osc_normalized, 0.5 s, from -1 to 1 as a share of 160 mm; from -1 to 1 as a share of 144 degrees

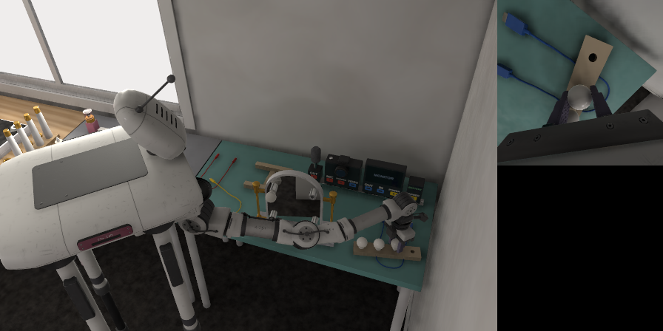R 909 -215 51, 1 1 -100, 1 -100 -1, 38. Base. Camera 87 -1036 1415, 24 72 -66, 92 -38 -8

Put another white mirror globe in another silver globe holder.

[-0.201, 0.114, 0.413, 0.057, -0.135, 0.221, 0.38, 0.000, 0.000, 0.000]
